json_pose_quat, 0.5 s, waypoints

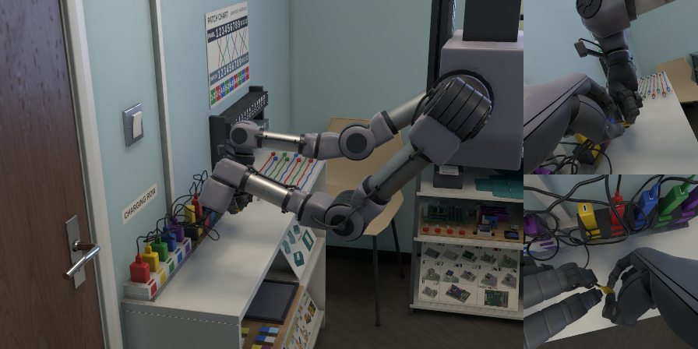R 621 -37 84, -44 57 -70, 62 -37 -69, 1, tips 15 34 108, 22 55 109, 5 45 64, -12 42 58, -28 40 52. L 630 -2 131, 5 -60 -80, -54 66 -53, 23, tips 20 -28 124, 22 -66 125, 5 -66 125, -11 -32 67, -26 -32 61. Base. Camera -57 1461 785, 35 -87 -34, -93 -37 -3
{"right": {"position": [0.621, -0.037, 0.084], "rotation": [0.381, -0.824, -0.413, 0.075], "gripper": 0.001, "thumb": [0.015, 0.034, 0.108], "index": [0.022, 0.055, 0.109], "middle": [0.005, 0.045, 0.064], "ring": [-0.012, 0.042, 0.058], "little": [-0.028, 0.040, 0.052]}, "left": {"position": [0.630, -0.002, 0.131], "rotation": [0.068, 0.272, -0.908, 0.312], "gripper": 0.023, "thumb": [0.020, -0.028, 0.124], "index": [0.022, -0.066, 0.125], "middle": [0.005, -0.066, 0.125], "ring": [-0.011, -0.032, 0.067], "little": [-0.026, -0.032, 0.061]}, "base": [0.000, 0.000, 0.000]}

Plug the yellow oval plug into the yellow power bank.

{"right": {"gripper": 0.000, "thumb": [0.016, 0.038, 0.106], "index": [0.022, 0.052, 0.108], "little": [-0.027, 0.039, 0.053]}, "left": {"position": [0.633, -0.027, 0.097], "rotation": [0.069, 0.262, -0.927, 0.259], "thumb": [0.019, -0.029, 0.124], "middle": [0.005, -0.065, 0.125], "ring": [-0.011, -0.033, 0.067], "little": [-0.026, -0.033, 0.060]}}
